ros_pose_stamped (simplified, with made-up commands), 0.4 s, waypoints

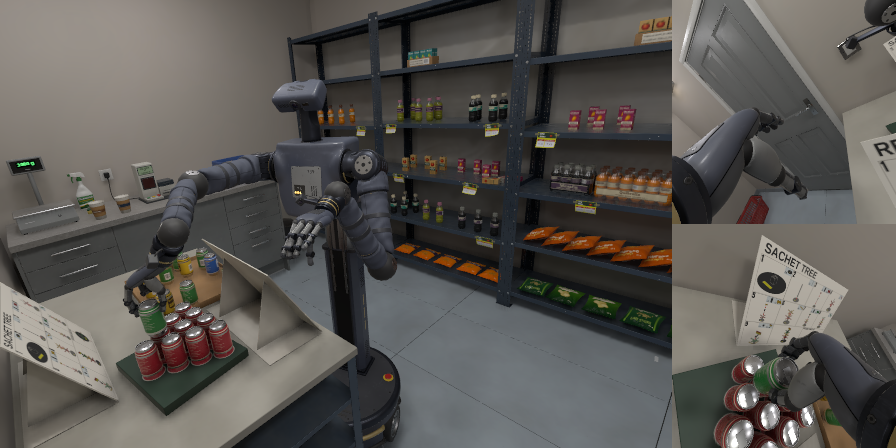R 711 -142 209, -1 0 -100, 51 -86 0, 45, tips 15 16 124, 24 76 126, 6 77 125, -10 42 56, -22 42 51. L 539 226 327, 57 0 -82, -82 0 -57, 96, tips 15 12 123, 21 -106 124, 4 -106 125, -13 -107 122, -28 -104 102. Base. Camera 1188 694 694, -82 -45 -34, -45 89 -9
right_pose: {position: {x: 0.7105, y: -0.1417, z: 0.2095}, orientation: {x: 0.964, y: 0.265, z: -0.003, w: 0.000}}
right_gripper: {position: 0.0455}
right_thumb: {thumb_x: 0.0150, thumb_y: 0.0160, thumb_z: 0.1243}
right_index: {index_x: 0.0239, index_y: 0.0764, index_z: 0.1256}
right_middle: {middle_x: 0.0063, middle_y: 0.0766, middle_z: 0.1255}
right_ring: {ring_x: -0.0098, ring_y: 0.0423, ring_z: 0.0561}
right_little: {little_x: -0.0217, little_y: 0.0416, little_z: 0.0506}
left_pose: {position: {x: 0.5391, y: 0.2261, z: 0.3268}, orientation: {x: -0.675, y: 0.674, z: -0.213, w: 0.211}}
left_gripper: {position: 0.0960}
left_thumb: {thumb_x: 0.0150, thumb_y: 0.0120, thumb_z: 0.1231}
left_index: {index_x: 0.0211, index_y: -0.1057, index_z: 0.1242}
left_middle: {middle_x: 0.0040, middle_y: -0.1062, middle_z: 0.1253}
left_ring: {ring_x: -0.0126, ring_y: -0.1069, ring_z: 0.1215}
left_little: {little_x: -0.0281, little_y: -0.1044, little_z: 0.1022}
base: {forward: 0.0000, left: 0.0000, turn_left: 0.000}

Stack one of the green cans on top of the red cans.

right_pose: {position: {x: 0.7132, y: -0.1426, z: 0.2095}, orientation: {x: 0.965, y: 0.264, z: 0.000, w: 0.001}}
right_gripper: {position: 0.0309}
right_thumb: {thumb_x: 0.0166, thumb_y: 0.0432, thumb_z: 0.1176}
right_index: {index_x: 0.0224, index_y: 0.0622, index_z: 0.1230}
right_middle: {middle_x: 0.0057, middle_y: 0.0622, middle_z: 0.1215}
right_ring: {ring_x: -0.0102, ring_y: 0.0417, ring_z: 0.0563}
right_little: {little_x: -0.0211, little_y: 0.0412, little_z: 0.0507}
left_pose: {position: {x: 0.5378, y: 0.2242, z: 0.3279}, orientation: {x: -0.675, y: 0.674, z: -0.212, w: 0.211}}
